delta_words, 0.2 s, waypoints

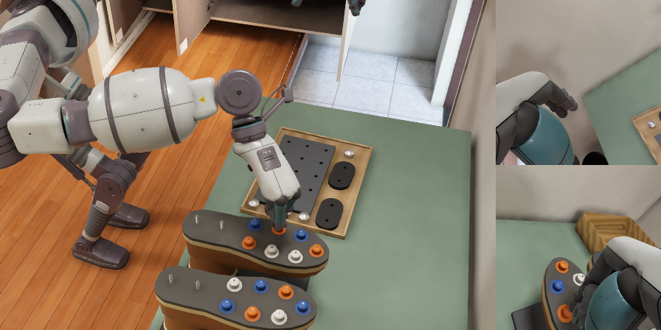R 53 850 753, 1 100 0, 43 0 -90, 0, tips 30 54 100, 26 60 154, 8 54 93. L 187 706 1304, 0 100 0, -97 0 26, 119, tips 22 14 152, 30 -130 154, 6 -130 154. Base. Camera 1052, 0 69 73, 100 0 0

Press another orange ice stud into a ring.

R down 15 tipaway 0t501500500i500500500m500500501 L right 0 B500500500
